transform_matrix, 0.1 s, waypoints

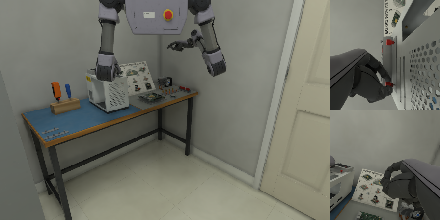R 418 -141 1166, 13 60 -79, 75 46 47, 0, tips 33 78 95, 26 110 121, 5 40 64, -11 38 58, -27 36 55. L 438 422 1025, 23 76 -61, -97 11 -23, 0, tips 15 -36 124, 21 -58 126, 5 -44 67, -12 -42 59, -27 -39 54. Base. Camera -1118 45 1353, 92 -8 -38, -8 -100 1
right matrix: -0.645 0.754 0.128 0.418 0.657 0.460 0.597 -0.141 0.391 0.469 -0.792 1.166; gripper: 0.000; thumb: 0.033 0.078 0.095; index: 0.026 0.110 0.121; middle: 0.005 0.040 0.064; ring: -0.011 0.038 0.058; little: -0.027 0.036 0.055
left matrix: 0.108 -0.966 0.235 0.438 -0.643 0.112 0.757 0.422 -0.758 -0.233 -0.609 1.025; gripper: 0.000; thumb: 0.015 -0.036 0.124; index: 0.021 -0.058 0.126; middle: 0.005 -0.044 0.067; ring: -0.012 -0.042 0.059; little: -0.027 -0.039 0.054
base: 0.000 0.000 0.000

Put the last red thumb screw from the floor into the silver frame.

right matrix: -0.635 0.762 0.126 0.418 0.663 0.454 0.596 -0.141 0.398 0.462 -0.793 1.165; little: -0.027 0.035 0.055
left matrix: 0.101 -0.968 0.229 0.438 -0.641 0.113 0.759 0.422 -0.761 -0.224 -0.609 1.024; thumb: 0.015 -0.041 0.123; index: 0.020 -0.054 0.124; middle: 0.005 -0.043 0.067; ring: -0.012 -0.041 0.060; little: -0.027 -0.039 0.055
